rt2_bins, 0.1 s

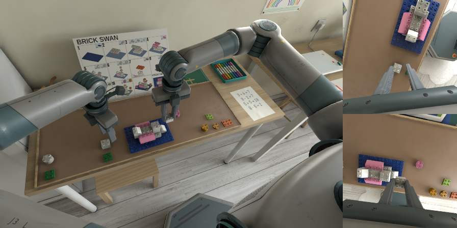R 525 16 110, -1 -1 -100, -13 -99 1, 30. L 567 258 92, 0 0 -100, -95 -32 0, 41. Camera 167 268 713, 49 -36 -80, -50 -86 8

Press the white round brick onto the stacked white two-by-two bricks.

0 129 139 128 129 128 128 216 131 148 128 127 128 151 174
